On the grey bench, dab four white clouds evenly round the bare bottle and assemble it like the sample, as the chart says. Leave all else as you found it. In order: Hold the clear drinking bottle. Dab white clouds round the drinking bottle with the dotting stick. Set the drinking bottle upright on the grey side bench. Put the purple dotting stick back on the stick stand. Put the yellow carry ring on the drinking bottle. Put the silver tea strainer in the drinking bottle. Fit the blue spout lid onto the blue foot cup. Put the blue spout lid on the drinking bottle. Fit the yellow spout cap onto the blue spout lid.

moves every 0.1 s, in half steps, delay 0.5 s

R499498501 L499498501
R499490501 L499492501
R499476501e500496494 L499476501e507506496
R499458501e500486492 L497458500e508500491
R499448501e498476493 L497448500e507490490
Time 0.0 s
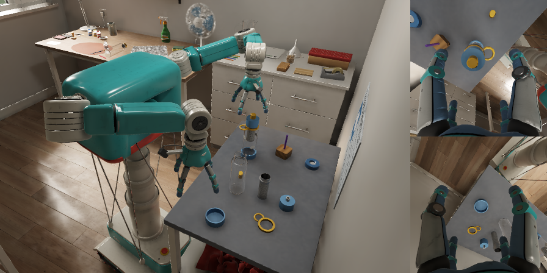C535 R494646411500600500559499581126t500427623i572500623m500572623r428500623e425585392 L545641511500600499441499419126t500573623i573500623m500427623r427500623e546600583

R497450503e500476494 L499448501e506484491
R499452501e500474494 L499452501e504480493
R499460501e501476496 L499460501e503480494
R499472501e501484493 L499472501e504486496
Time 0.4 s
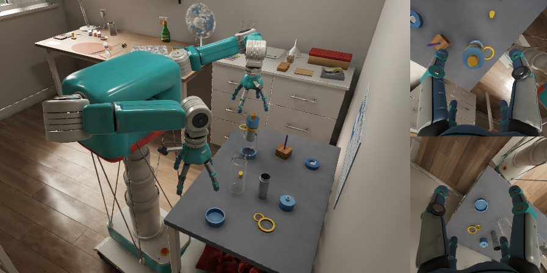C535 R494641411500600500559499581126t500427623i572500623m500572623r428500623e425583391 L545636511500600499441499419126t500573623i573500623m500427623r427500623e547600582

R499488501e501498493 Le504500496
Re499504496
hold
hold
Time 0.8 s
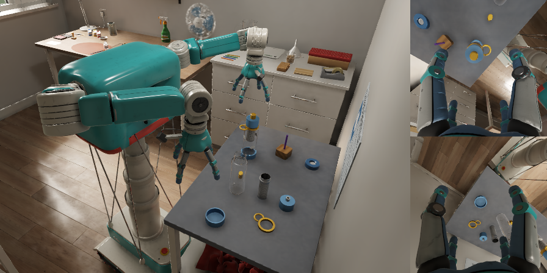C535 R494631411500600500559499581126t500427623i572500623m500572623r428500623e425578390 L545626511500600499441499419126t500573623i573500623m500427623r427500623e548595580

hold
B498500499
B489500495
B475500489
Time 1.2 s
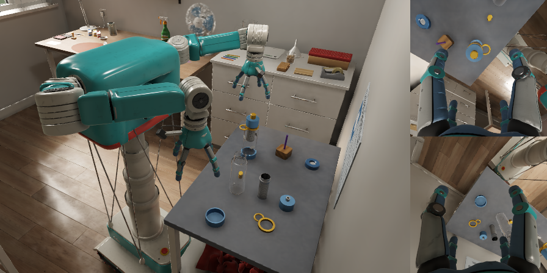C535 R494631411500600500559499580126t500427623i572500623m500572623r428500623e425578389 L545625511500600499441499419126t500573623i573500623m500427623r427500623e549596580

B461500482
B451500477
L496496501 B445500472
R499498499 B445500470
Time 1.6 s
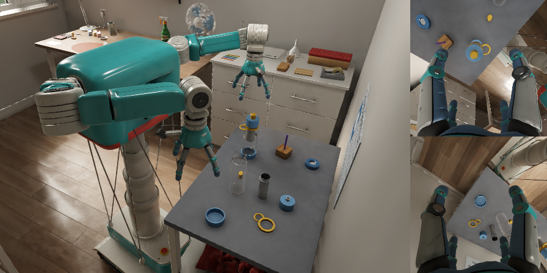C535 R492631412500600501560499580126t500427623i572500623m500572623r428500623e423577391 L543626512499600500441499420126t500573623i573500623m500427623r427500623e547595581

B450499470
B459498473
B472498476
B487498480
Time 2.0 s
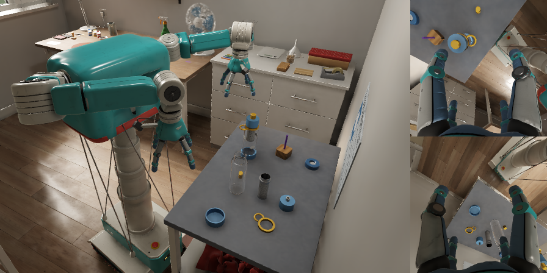C535 R471630421501600500564499577126t500427623i572500623m500572623r428500623e402577403 L527625518500600499437499422126t500573623i573500623m500427623r427500623e535595587

R504500496 L503500497 B499497493
B506498513
R503498503 B512498534
R499494507 L499496507 B516499554
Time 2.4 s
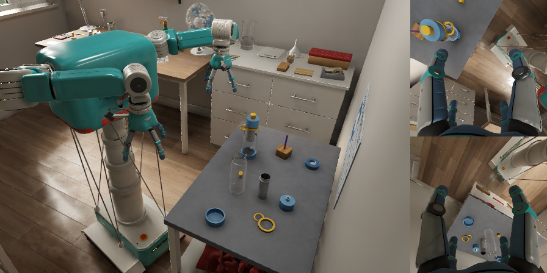C535 R452630431501600500567500574126t500427623i572500623m500572623r428500623e383577415 L513625525500600499433499426126t500573623i573500623m500427623r427500623e524595592

B520500568
R504500501 B523503576
R506500500 L501500501 B526504582
B527507580
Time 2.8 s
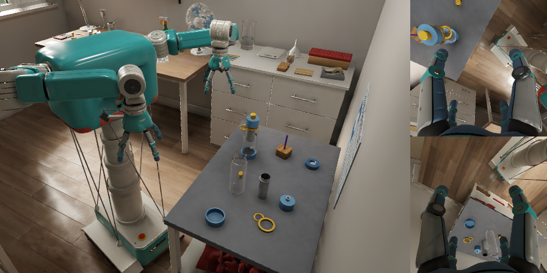C535 R456631429500600500566499575126t500427623i572500623m500572623r428500623e385577413 L515625524500600499434499424126t500573623i573500623m500427623r427500623e525596592

B526509568
B524512551
L500496497 B522515535
R497498497 L500496497 B518517526
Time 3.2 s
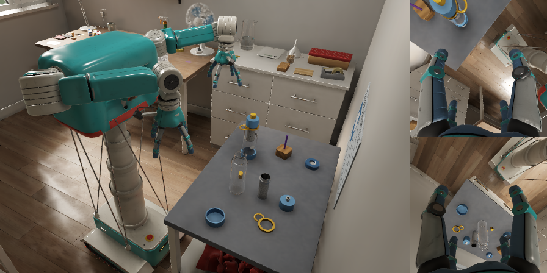C535 R484631438500600500549499587126t500427623i572500623m500572623r428500623e419578408 L522625543500600499452499412126t500573623i573500623m500427623r427500623e517596612

B513518515
B509520501
L493494499
R493494499
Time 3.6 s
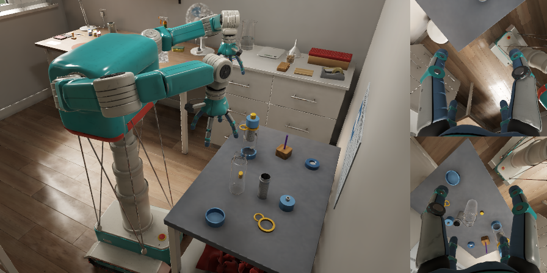C535 R516630454500600500526499597126t500427623i572500623m500572623r428500623e456577409 L526625566500600499475499403126t500573623i573500623m500427623r427500623e505595630

hold
L499498501
hold
hold
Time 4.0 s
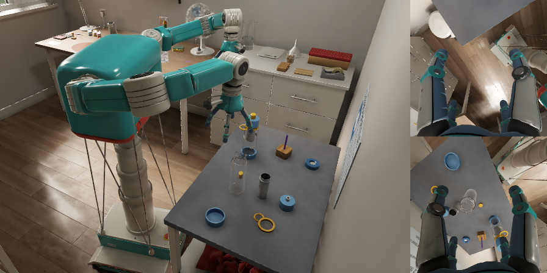C535 R519630455500600500525500597126t500427623i572500623m500572623r428500623e464577409 L528625566500600499476499403126t500573623i573500623m500427623r427500623e505595632

R497498500
hold
hold
hold
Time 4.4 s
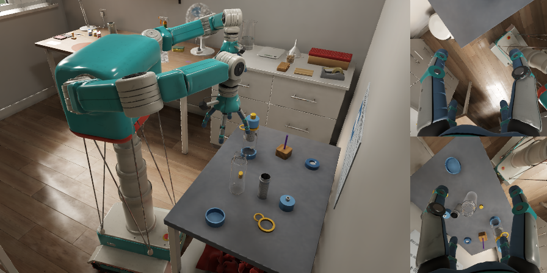C535 R518630455500600500525499597126t500427623i572500623m500572623r428500623e462577409 L528625567500600499476499403126t500573623i573500623m500427623r427500623e505595632

R504506499500496500500t500505500i495500500m500495500r505500500 B500500500
R511516497500490500500t500512500i488500500m500488500r512500500
R516530498500474500500t500511500i489500500m500489500r511500500
R530546490500460500500t500509499i490500499m500490499r510500499 L500498497
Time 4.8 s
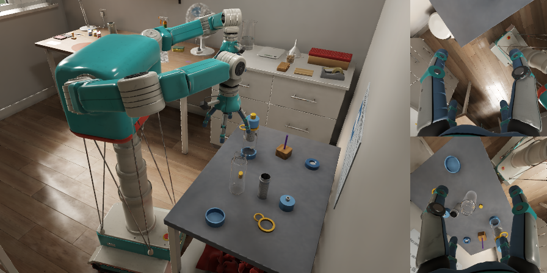C535 R518630455500600500524499597126t500427623i572500623m500572623r428500623e463577409 L527625567500600499477499403126t500573623i573500623m500427623r427500623e504595632

R538556484500448500500t500506499i490500499m500490499r510500499 L507500493
R532552487500442500500t500505500i489500500m500489500r511500500 L500498497500502500500
R524544493499448499500t500505500i495500500m500495500r505500500
R525540497499460499500t500506500i495500500m500495500r505500500 L493496504500500500500
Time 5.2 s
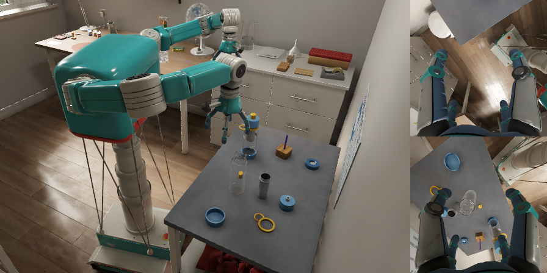C535 R520634456500600500514500599110t500438624i562500624m500562624r438500624e465580410 L525625569500600499477499403126t500573623i573500623m500427623r427500623e503595633

R524532498500474500500t500500501i494500500m500494500r506500500 L500498503500498500500
R516520498500486500500t500513500i474500496m500474496r526500496 L500498503
R504506501t500503500i499500500m500499500r501500500
Rt500502499i506500500m500506500r494500500
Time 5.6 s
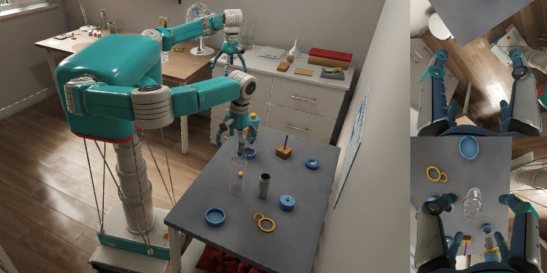C535 R528646452500600500476500597093t500445623i551500623m500551623r449500623e469588412 L527625567500600499476499403126t500573623i573500623m500427623r427500623e504596632

R497496500i512500501m500512501r488500501
Rt500499500
hold
hold
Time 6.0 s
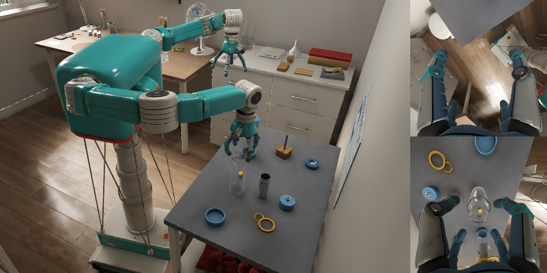C535 R532651452500600500464500593069t500454623i537500622m500537622r463500622e471592414 L527625567500600499476499403126t500573623i573500623m500427623r427500623e504595632

hold
hold
hold
R499494501
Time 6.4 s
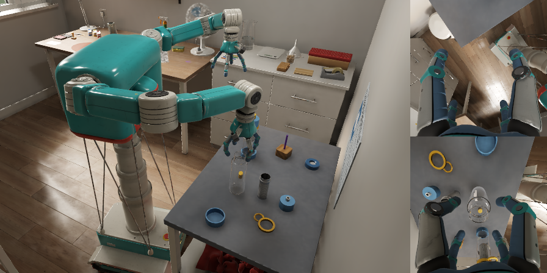C535 R532651452500600500464500593083t500451623i548500623m500548623r452500623e471592414 L527625567500600499476499403126t500573623i573500623m500427623r427500623e504595632

hold
hold
hold
R499508501t500505500i495500500m500495500r505500500
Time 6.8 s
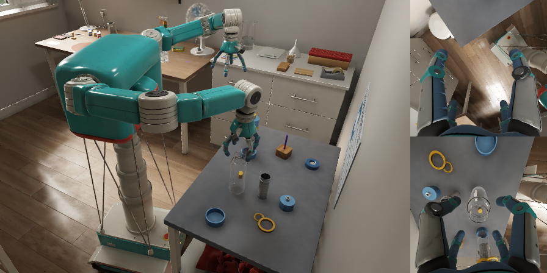C535 R532651452500600500464500593083t500451623i548500623m500548623r452500623e471591414 L527625567500600499476499403126t500573623i573500623m500427623r427500623e504595632

R500520503
R500536503t500505500i495500500m500495500r505500500
R500546503t500508499i489500499m500489499r511500499
R497550503t500501500i499500500m500499500r501500500
R499546501
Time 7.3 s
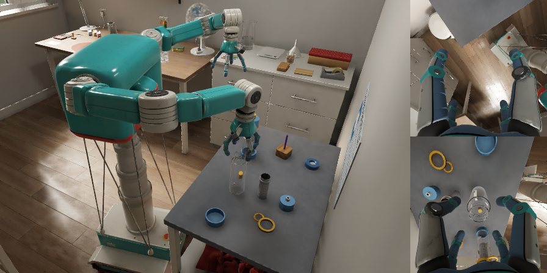C535 R532651452500600500464500593083t500451623i548500623m500548623r452500623e471592414 L527625567500600499476499403126t500573623i573500623m500427623r427500623e504595632

R497538500
R497530500t500499500
R497520500
R499510501
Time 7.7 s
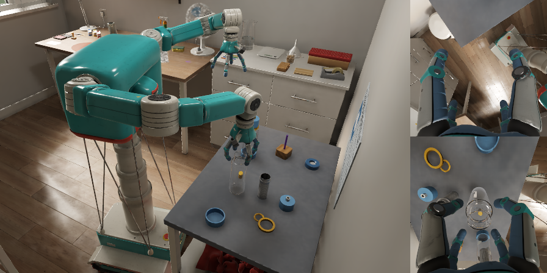C535 R532659452500600500464500593066t500459623i540500623m500540623r460500623e472597414 L527625567500600499476499403126t500573623i573500623m500427623r427500623e504595632

hold
R497498500
hold
hold
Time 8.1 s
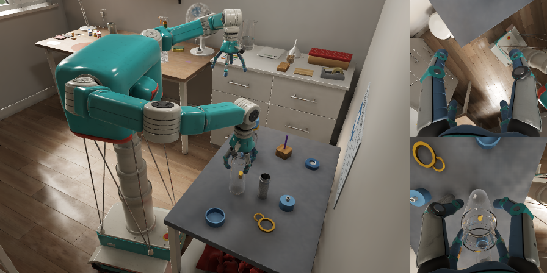C535 R532668452500600500464500593072t500457623i543500623m500543623r457500623e473600414 L527625567500600499476499403126t500573623i573500623m500427623r427500623e504595632

Rt500504500i496500500m500496500r504500500
Rt500505500i495500500m500495500r505500500
Rt500505500i495500500m500495500r505500500
Rt500505500i495500500m500495500r505500500
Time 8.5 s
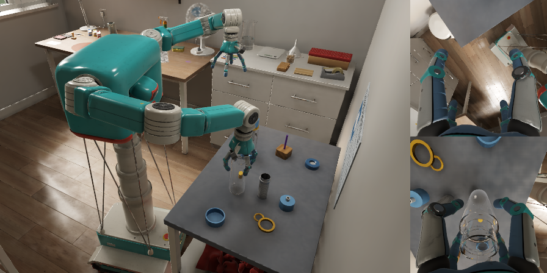C535 R532669452500600500464500593072t500457623i543500623m500543623r457500623e473601414 L527625567500600499476499403126t500573623i573500623m500427623r427500623e504595632

Rt500505500i495500500m500495500r505500500
Rt500505500i495500500m500495500r505500500
Rt500505500i495500500m500495500r505500500
Rt500499500i501500500m500498500r505500500
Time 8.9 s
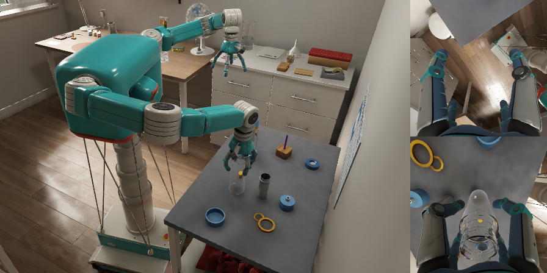C535 R532669452500600500464500593065t500461623i539500623m500539623r461500623e473601414 L527625567500600499476499403126t500573623i573500623m500427623r427500623e504595632

Rt500506498i491500498m500491498r508500498
R499498501t500519493i474500490m500474490r525500490
Rt500530486i460500479m500461479r538500479
Rt500532484i457500475m500458475r541500475
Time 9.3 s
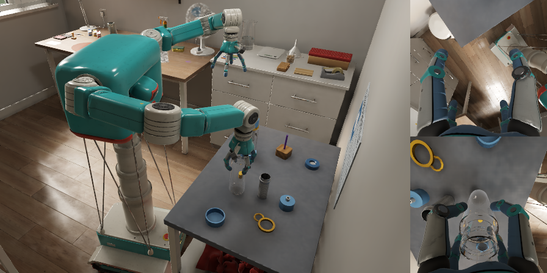C535 R532669452500600500464500593055t500466623i535500623m500534623r466500623e473601414 L527625567500600499476499403126t500573623i573500623m500427623r427500623e504595632

hold
Rr540500476
Ri459500476
hold
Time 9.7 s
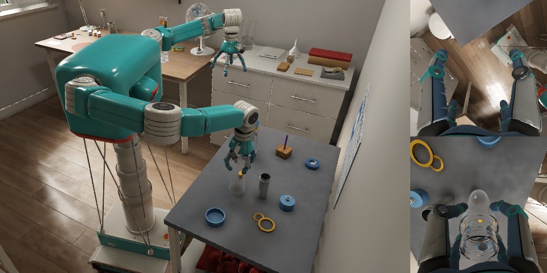C535 R532669452500600500464500593051t500468623i533500623m500532623r468500622e473601415 L527625567500600499477499403126t500573623i573500623m500427623r427500623e504595632

hold
R497486500
R499474499
R496460493
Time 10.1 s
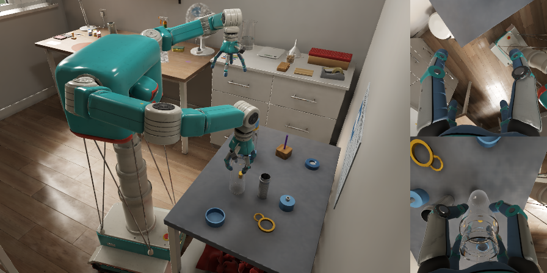C535 R532669452500600500464500593050t500468622i533500622m500532622r468500622e473601415 L527625567500600499477499403126t500573623i573500623m500427623r427500623e504595632

R488452480
R480450455
R471454435
R465458421
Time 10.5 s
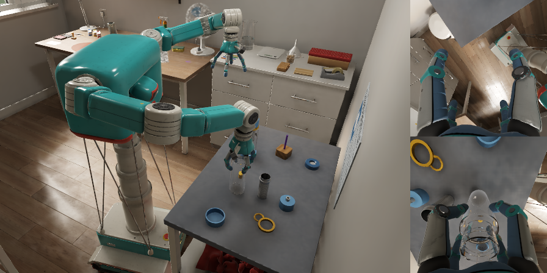C535 R532668452500600500464500593050t500468622i533500622m500532622r468500622e473600414 L527625567500600499477499403126t500573623i573500623m500427623r427500623e504595632

R462462416
R463468420
R468474430
R477480452
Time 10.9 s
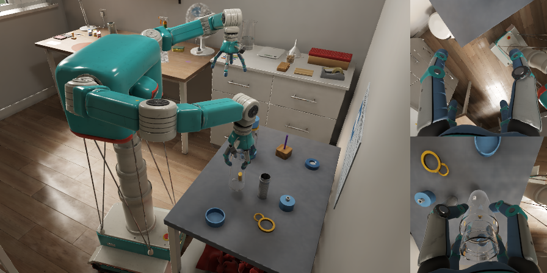C535 R529659446500600500464500593050t500468622i533500622m500532622r468500622e467595407 L527625567500600499477499403126t500573623i573500623m500427623r427500623e504595632

R485486472
R494492489
R497494497
hold
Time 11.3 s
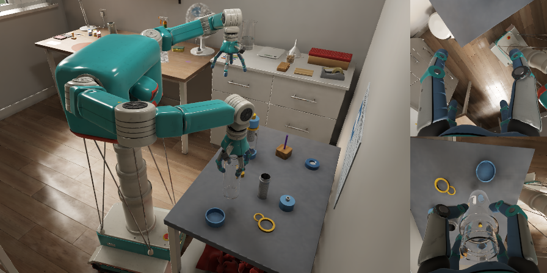C535 R522652428500600500464500593050t500468622i533500622m500532622r468500622e456591397 L527625567500600499477499403126t500573623i573500623m500427623r427500623e504595632

hold
B500500498
B500500491
B501500480
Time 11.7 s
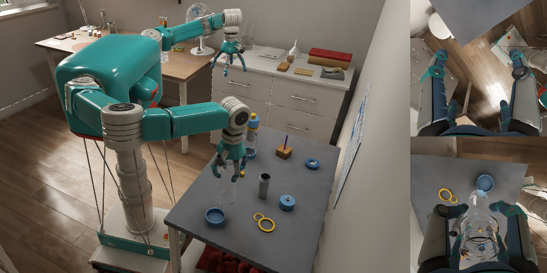C535 R520650423500600500464500593050t500468622i533500622m500532622r468500622e454590395 L527625567500600499477499403126t500573623i573500623m500427623r427500623e504595632

B502500467
R496496499 L497496497 B502499457
R497498497 B502497450
B503495443
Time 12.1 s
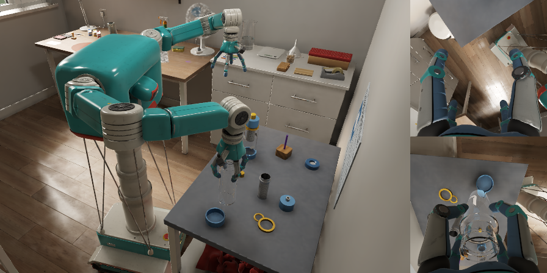C535 R520650423500600500464500593050t500468622i533500622m500532622r468500622e453590395 L527625567500600499476499403126t500573623i573500623m500427623r427500623e505595632

B503494437
R499496499 B503492433
L499498499 B504489430
B504487429
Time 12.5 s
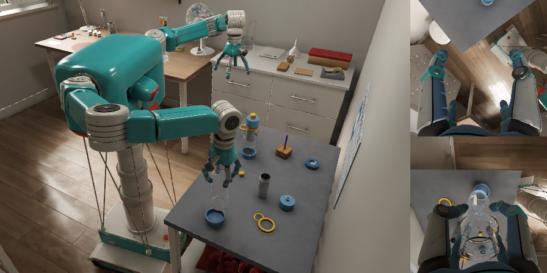C535 R507650412500600500476500597050t500468622i533500622m500532622r468500622e439590392 L532625554500600499465499406126t500573623i573500623m500427623r427500623e518595621

B504484429
B504482428
B504479429
B505476433
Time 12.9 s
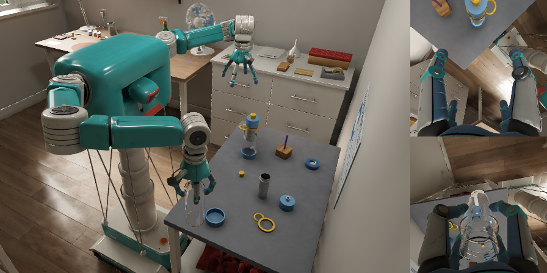C535 R487650397500600500494500600050t500468622i533500622m500532622r469500622e412590391 L538625533500600499448499414126t500573623i573500623m500427623r427500623e538595598

R500496500 B506473431
B507471438
B507468450
B507466461
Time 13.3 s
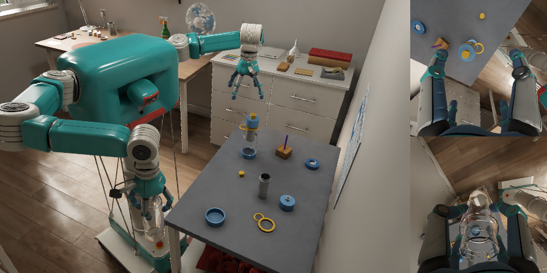C535 R459650385500600500517500599050t500468622i533500622m500532622r469500622e385590396 L539625505500600499430499428126t500573623i573500623m500427623r427500623e555595569

B507464472
B506462481
L499498501 B505461492
R504496504 B503460498
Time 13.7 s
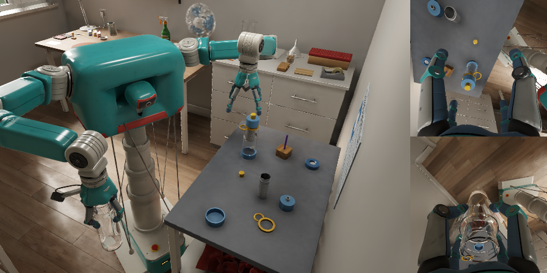C535 R429650379500600500539500592050t500468622i533500622m500532622r469500622e360590406 L534625478500600500416499446126t500573623i573500623m500427623r427500623e564596538

R500492506 L500496508
hold
hold
R500498500
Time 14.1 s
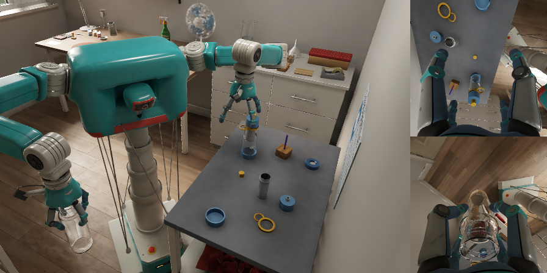C535 R414651378500600500549500587050t500468622i533500622m500532622r469500622e351590411 L530625463499600500410499456126t500573623i573500623m500427623r427500623e566595523

hold
hold
L497496503
hold
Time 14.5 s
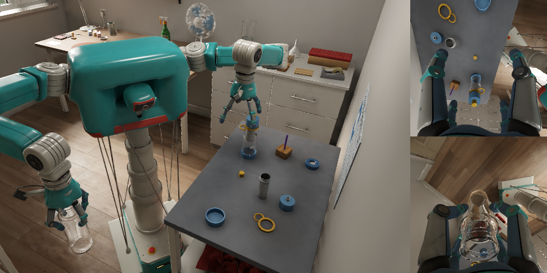C535 R415650378500600500549500587050t500468622i533500622m500532622r469500622e352590411 L531625465499600499410499456126t500573623i573500623m500427623r427500623e566595524

hold
Rt500530485m501459475 L509502503t500498500i498500500m500502500r502500500 B500500500
Rm501459475 L523506502t500490500i490500500m500510500r510500500e505492518
Rm501459475 L542516502t500488500i488500500m500512500r512500500e506480531
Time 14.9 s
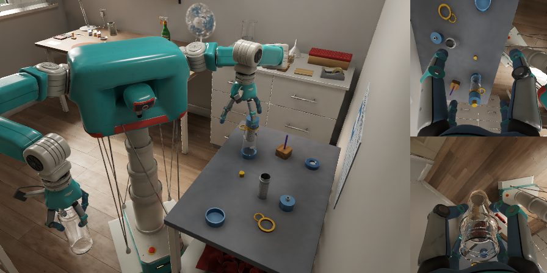C535 R415650378500600500549500587050t500468622i533500622m500532622r469500622e352590411 L531625465499600500410499456126t500573623i573500623m500427623r427500623e566595524

Rm501459475 L565522502t500490500i489500500m500511500r511500500e509482542
R504496501m501459475 L585532502t500493500i489500500m500511500r511500500e511498544
Rm501459475 L595536503t500494500i489500500m500511500r511500500e509508537
Rm501459475 L598538503t500495500i489500500m500511500r511500500
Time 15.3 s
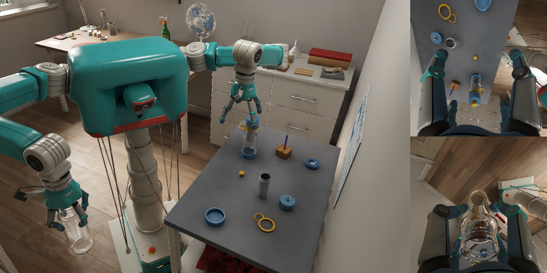C535 R415650378500600500549500587050t500468622i533500622m500532622r469500622e351591411 L532626464499600500410499456126t500571623i571500623m500429623r429500623e566595525

Rm501459475 L593536501t500494500i489500500m500511500r511500500
Rm501459475 L585534502t500493500i489500500m500511500r511500500
Rm501459475 L576530505t500492500i488500500m500512500r512500500
Rm502459475 L567528512t500492500i488500500m500512500r512500500
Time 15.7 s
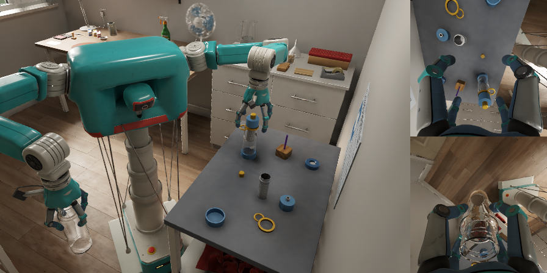C535 R415650378500600500549500587050t500468622i533500622m500532622r469500622e352591411 L550633464499600500410499456098t500557624i554500624m500446624r446500624e568594534

R496496501m502459475 L557530519t500492500i488500500m500512500r512500500
Rm502459475 L549532530t500491500i487500500m500513500r513500500
Rm502459475 L543532542t500488500i494500500m500506500r506500500
Rm502459475 L535532553t500487499i494500499m500506499r506500499
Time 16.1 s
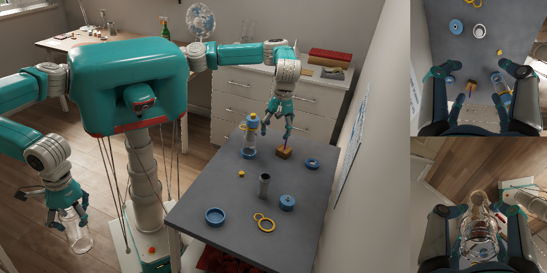C535 R416650378500600500549500587050t500468622i533500622m500532622r469500622e352591411 L567640465499600500410499456080t500550624i543500624m500457624r457500624e569597537

Rm502459475 L525534560t500487499i496500499m500504499r504500499
Rm502459475 L518538573t500496498i491500497m500510497r509500497
Ri458500475m502459475 L514540583t500487494i476500489m500524489r524500489
Rm502459475 L514540589t500499500i498500500m500502500r502500500
